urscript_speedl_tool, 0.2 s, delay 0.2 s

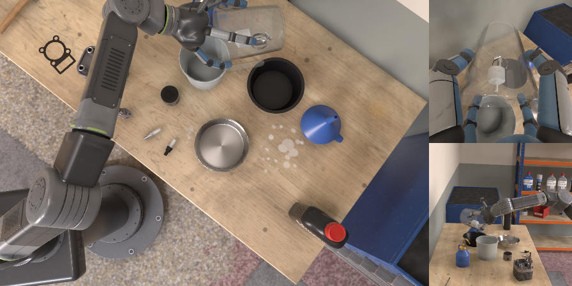R 42 742 325, 84 55 4, -24 43 -87, 118, tips 0 -71 149, 67 -2 150, 1 62 149, -67 -3 149. Camera 1807, 0 99 10, 100 0 0

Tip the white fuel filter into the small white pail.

speedl(in_tool([0.001, 0.001, -0.030, 0.26, 0.39, 0.04]), a=5)
rq_move(80)
set_thumb([0.000, 0.000, 0.000])
set_index([0.000, 0.000, 0.000])
set_middle([0.000, 0.000, 0.000])
set_ring([0.000, 0.000, 0.000])
